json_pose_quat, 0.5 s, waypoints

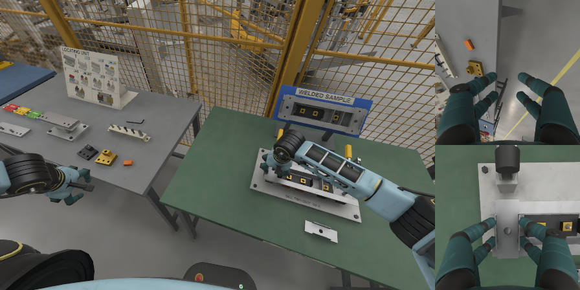R 523 -157 913, 25 -6 -97, -19 -98 1, 34, tips 19 -25 130, 19 25 131, -19 25 131, -19 -25 131. L 302 501 990, 27 30 -92, -96 4 -27, 32, tips 19 24 131, 19 -24 131, -19 -24 131, -19 24 131. Base. Camera 128 13 1506, 62 10 -78, 15 -99 0
{"right": {"position": [0.523, -0.157, 0.913], "rotation": [0.018, 0.987, -0.092, 0.128], "gripper": 0.034, "thumb": [0.019, -0.025, 0.130], "index": [0.019, 0.025, 0.131], "middle": [-0.019, 0.025, 0.131], "ring": [-0.019, -0.025, 0.131]}, "left": {"position": [0.302, 0.501, 0.990], "rotation": [0.206, -0.692, 0.692, 0.013], "gripper": 0.032, "thumb": [0.019, 0.024, 0.131], "index": [0.019, -0.024, 0.131], "middle": [-0.019, -0.024, 0.131], "ring": [-0.019, 0.024, 0.131]}, "base": [0.000, 0.000, 0.000]}

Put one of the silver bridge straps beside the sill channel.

{"right": {"position": [0.523, -0.157, 0.911], "rotation": [0.015, 0.989, -0.093, 0.112], "gripper": 0.019, "thumb": [0.019, -0.018, 0.129], "index": [0.019, 0.013, 0.128], "middle": [-0.019, 0.013, 0.128], "ring": [-0.019, -0.013, 0.128]}, "left": {"middle": [-0.019, -0.023, 0.131], "ring": [-0.019, 0.024, 0.130]}}
